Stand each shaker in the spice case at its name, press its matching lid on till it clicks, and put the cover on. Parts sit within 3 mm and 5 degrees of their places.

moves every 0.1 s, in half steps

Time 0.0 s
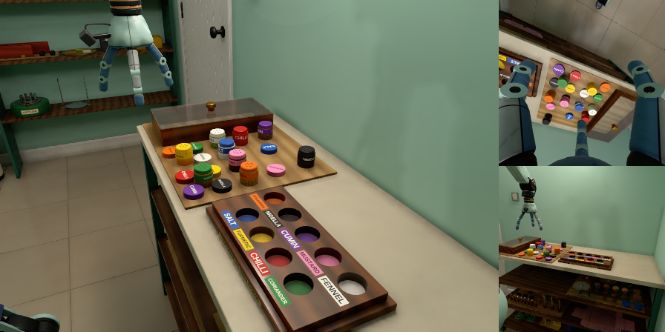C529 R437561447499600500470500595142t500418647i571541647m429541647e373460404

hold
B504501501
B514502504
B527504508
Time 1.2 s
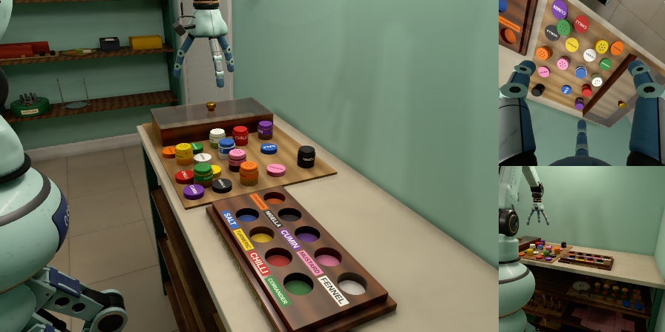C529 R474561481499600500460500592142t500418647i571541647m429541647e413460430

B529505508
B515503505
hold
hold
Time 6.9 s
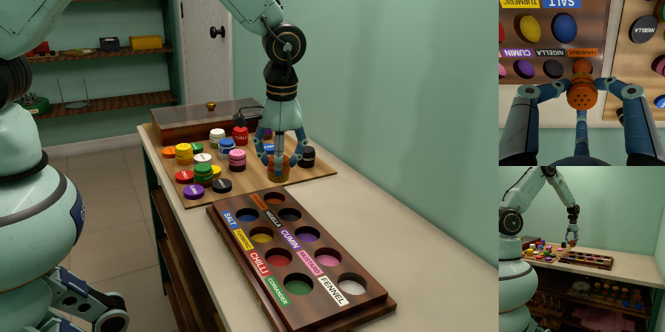C529 R513596427500600501511499599041t500472646i525514646m475514646e448476420

hold
hold
R494526499498500499500
R489554499497500501500
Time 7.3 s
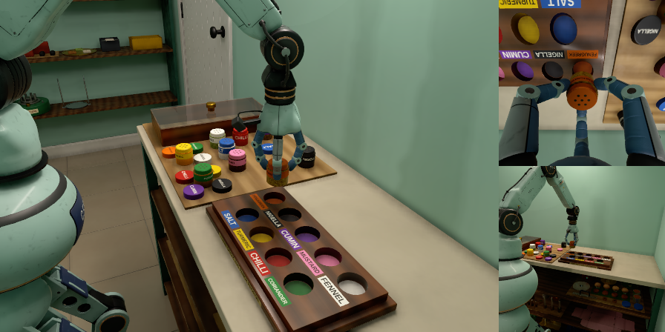C529 R512600426500600500511500599041t500472646i525514646m475514646e449477421

R491556500
R498544499
R500532500
R500524500
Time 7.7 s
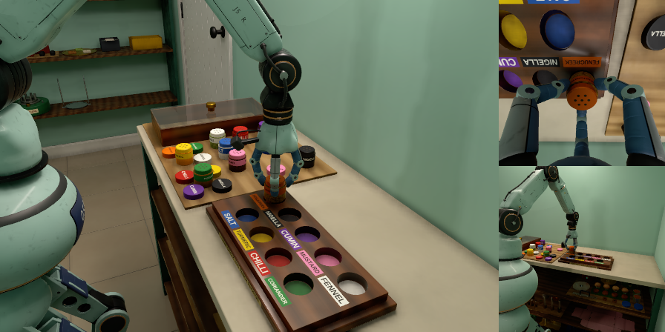C529 R512609427500600499511501599041t500472646i525514646m475514646e453482421

R500520500
R500518500
R500516500
R500512500
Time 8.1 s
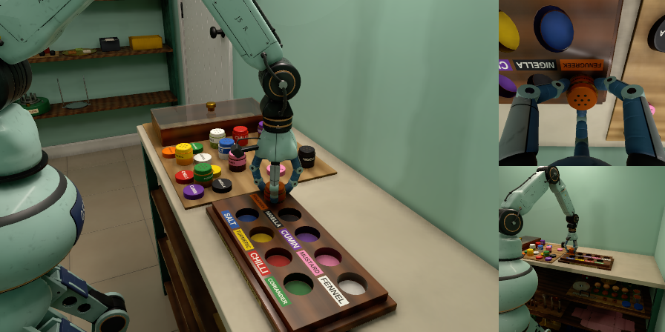C529 R512613426500600499511501599041t500472646i525514646m475514646e455484422

R500506500
hold
hold
R500500500
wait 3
R500502500t500512496i484492494m516492494
Rt500502499i497498499m503498499
Rt500498500i501501500m499501500
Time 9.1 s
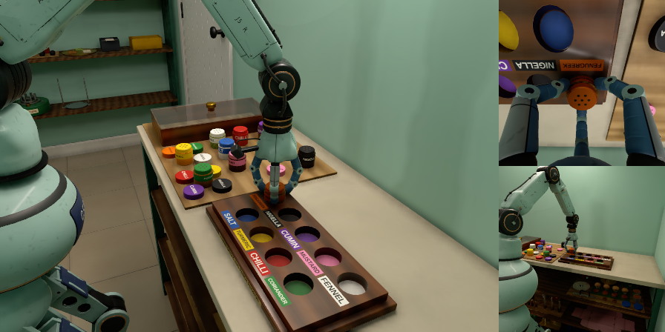C529 R512613426500600499511501599042t500471646i526514646m474514646e456484422

R500500500t500496500i503502500m497502500
R500494500t500492500i507504500m493504500
R497484501t500484500i514509500m486509500
R486468507t500487500i511507500m488507500
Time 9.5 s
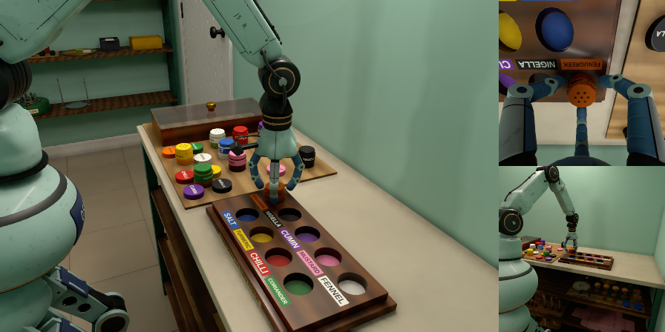C529 R511610427500600499511501599066t500459646i536520646m464520646e455483422

R473454516m493504500
R451454530t500498500
R430466540t500499501
R421480547
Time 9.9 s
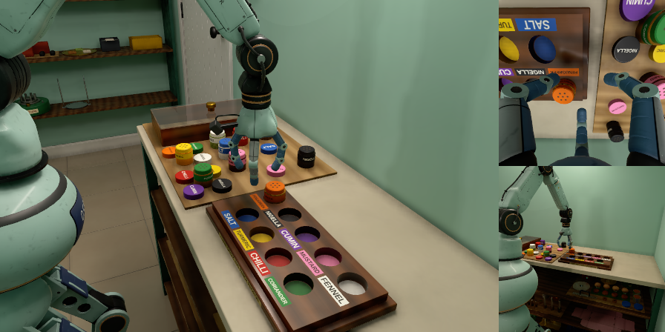C529 R501602432500600499511501599076t500454646i540523646m460523646e445474424

R418490547
R418498547502500501500
R417502549
R417504549
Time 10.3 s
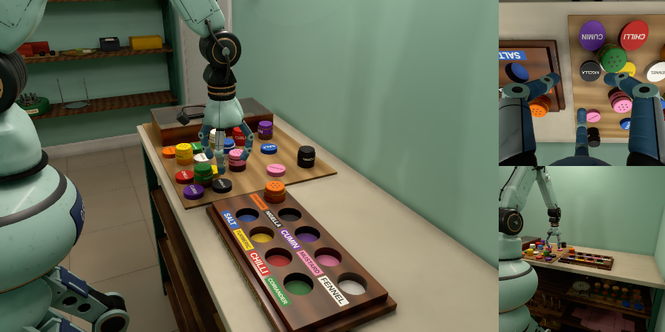C529 R481601444501600499511501599076t500454647i540523646m460523646e435467428

R421506547
R439512535
R460516523502498501500
R479510512
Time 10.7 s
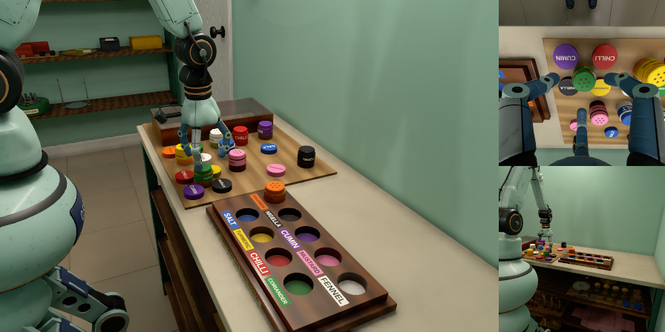C529 R469604451501600500510500600076t500454647i540523646m460523646e431465432

hold
hold
hold
R503526499t500512500i490494501m510494501
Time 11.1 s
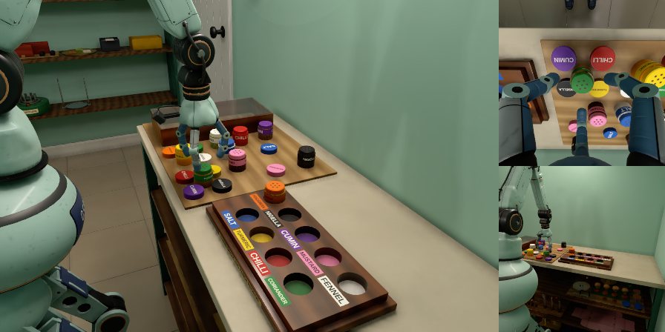C529 R468604451500600500510500600075t500454647i540523646m461522646e430465432

R504548497
R501550498t500512500i490494500m510494500
R500536500t500512500i489494500m511494500
R500522500t500504499i495497499m505497499
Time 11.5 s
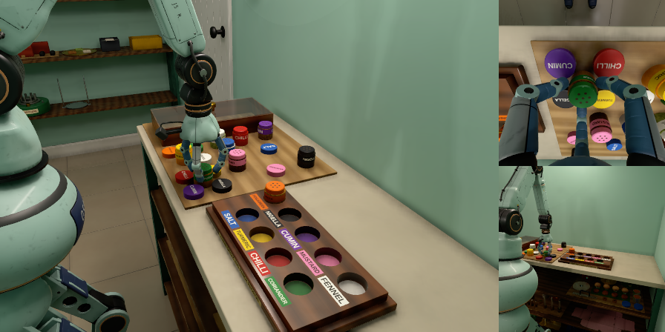C529 R469613451500600500510500600048t500469647i528516647m472516647e438471435

R500508500t500511496i486492495m514492495
Rt500517493i478487489m522487489
Rt500522491i474485486m527485486
hold
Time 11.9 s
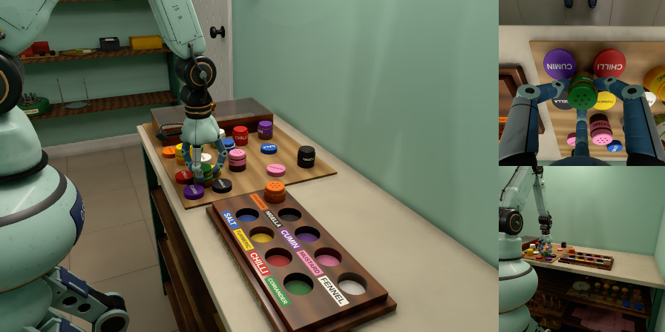C529 R469614451500600500510500600041t500472646i525515646m475514646e438472436

Rt500520491m525486487
R500496500
R501480498m525485487
R503460495
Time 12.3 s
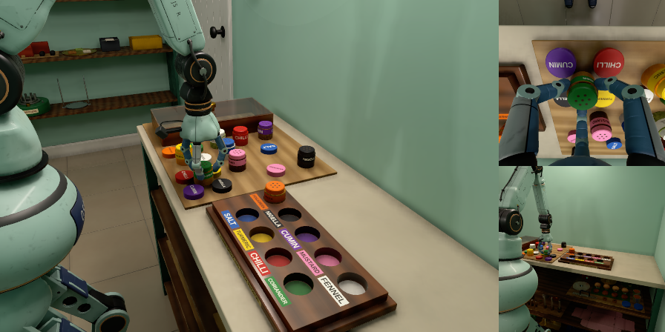C529 R469613451500600500510500600041t500472646i525515646m475514646e437470435

R510438478
R522426457
R534438437
R544456421
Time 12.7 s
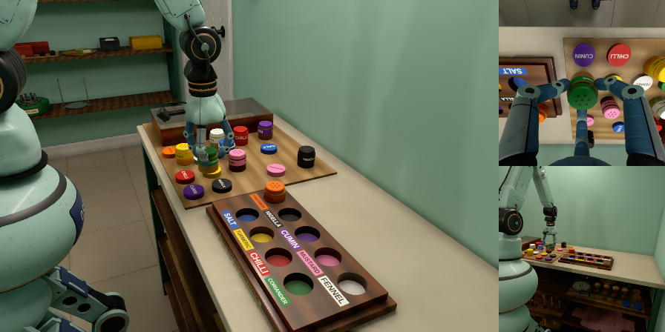C529 R475598440500600501510499600041t500472646i525515646m475514646e429463427

R550472413
R551484411
R550492409
R550498409
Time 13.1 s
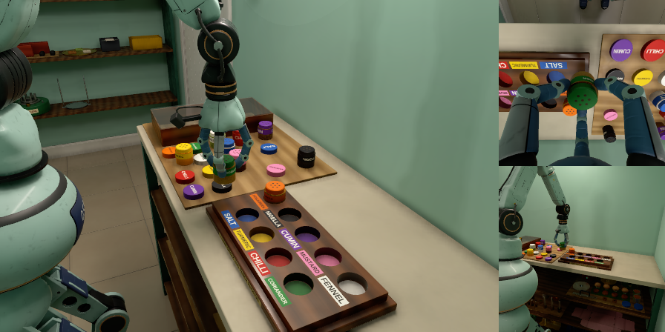C529 R486594420500600501510499600041t500472646i525515646m475514646e431463419

R550500409
R550500409
R551500407
R551502407
